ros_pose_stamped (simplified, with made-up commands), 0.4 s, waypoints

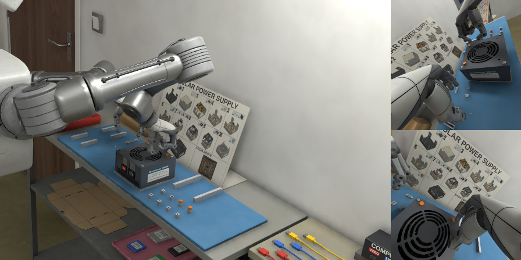R 609 -57 122, 5 2 -100, 99 -15 4, 10, tips 17 32 122, 18 69 124, 7 47 80, -11 43 71. L 634 164 107, 0 0 -100, -63 78 0, 62, tips 12 -12 134, 25 -90 135, 6 -90 135, -11 -90 131. Base. Camera -435 -1270 922, 64 65 -41, 74 -67 9
right_pose: {position: {x: 0.6092, y: -0.0567, z: 0.1219}, orientation: {x: 0.756, y: 0.654, z: 0.025, w: 0.008}}
right_gripper: {position: 0.0099}
right_thumb: {thumb_x: 0.0166, thumb_y: 0.0320, thumb_z: 0.1223}
right_index: {index_x: 0.0183, index_y: 0.0694, index_z: 0.1240}
right_middle: {middle_x: 0.0071, middle_y: 0.0467, middle_z: 0.0798}
right_ring: {ring_x: -0.0107, ring_y: 0.0434, ring_z: 0.0710}
left_pose: {position: {x: 0.6345, y: 0.1638, z: 0.1069}, orientation: {x: -0.335, y: 0.942, z: 0.002, w: 0.000}}
left_gripper: {position: 0.0617}
left_thumb: {thumb_x: 0.0122, thumb_y: -0.0119, thumb_z: 0.1340}
left_index: {index_x: 0.0250, index_y: -0.0895, index_z: 0.1352}
left_middle: {middle_x: 0.0061, middle_y: -0.0901, middle_z: 0.1355}
left_ring: {ring_x: -0.0112, ring_y: -0.0901, ring_z: 0.1313}
base: {forward: 0.0000, left: 0.0000, turn_left: 0.000}

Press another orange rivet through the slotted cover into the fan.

right_pose: {position: {x: 0.5644, y: -0.2118, z: 0.0961}, orientation: {x: 0.716, y: 0.698, z: 0.000, w: -0.002}}
right_gripper: {position: 0.0100}
right_thumb: {thumb_x: 0.0167, thumb_y: 0.0325, thumb_z: 0.1223}
right_index: {index_x: 0.0183, index_y: 0.0688, index_z: 0.1239}
right_middle: {middle_x: 0.0071, middle_y: 0.0468, middle_z: 0.0799}
right_ring: {ring_x: -0.0108, ring_y: 0.0435, ring_z: 0.0704}
left_pose: {position: {x: 0.6346, y: 0.1640, z: 0.1069}, orientation: {x: -0.335, y: 0.942, z: 0.003, w: 0.000}}
left_gripper: {position: 0.0615}
left_thumb: {thumb_x: 0.0122, thumb_y: -0.0117, thumb_z: 0.1340}
left_index: {index_x: 0.0249, index_y: -0.0891, index_z: 0.1355}
left_ring: {ring_x: -0.0112, ring_y: -0.0896, ring_z: 0.1313}
